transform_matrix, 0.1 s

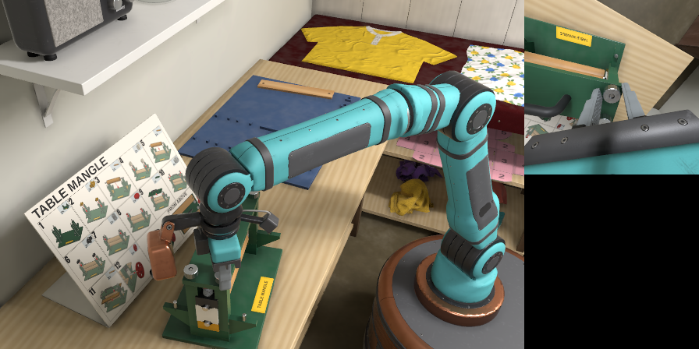R 571 617 203, 1 -1 -100, -55 83 -1, 33. Base. Camera 299 1205 934, 25 -75 -61, -94 -33 1
matrix: -0.834 -0.551 0.006 0.571 -0.551 0.834 -0.006 0.617 -0.002 -0.008 -1.000 0.203; gripper: 0.033
base: 0.000 0.000 0.000

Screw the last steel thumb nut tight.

matrix: -0.415 -0.910 0.002 0.572 -0.910 0.415 0.004 0.617 -0.005 0.000 -1.000 0.203
